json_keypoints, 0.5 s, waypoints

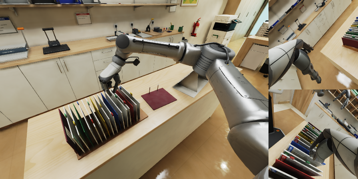R 591 -13 225, 0 0 -100, -37 93 0, 0, tips 17 38 130, 20 61 137, 7 46 75, -11 44 66. L 429 500 378, 0 0 -100, -100 -1 0, 104, tips 9 10 133, 25 -112 135, 6 -113 135, -11 -113 131. Base. Head -14 38. Camera 139 -18 586, 76 -19 -62, -24 -97 0
{"right": {"points": [590.7, -13.2, 344.7, 594.4, -22.7, 224.7, 586.9, -4.2, 224.7], "thumb": [16.9, 38.0, 130.0], "index": [20.4, 61.2, 137.0], "middle": [6.9, 46.4, 74.8], "ring": [-10.7, 43.9, 65.8]}, "left": {"points": [429.7, 500.2, 497.6, 367.5, 499.5, 377.8, 491.2, 500.2, 377.4], "thumb": [8.8, 10.0, 133.1], "index": [24.9, -112.4, 134.9], "middle": [6.5, -112.6, 135.3], "ring": [-11.3, -113.2, 131.3]}, "base": [0.0, 0.0, 0.000], "head": [-0.243, 0.662]}

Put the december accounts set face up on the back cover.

{"right": {"points": [590.7, -13.5, 312.3, 595.4, -24.8, 192.3, 586.5, -2.5, 192.2], "thumb": [16.1, 35.9, 133.3], "index": [16.9, 65.8, 137.1], "middle": [6.9, 46.6, 80.3], "ring": [-10.7, 42.9, 71.8]}, "left": {"points": [429.7, 499.9, 497.7, 367.4, 499.4, 377.9, 491.1, 500.0, 377.5]}, "base": [0.1, 0.0, 0.000]}
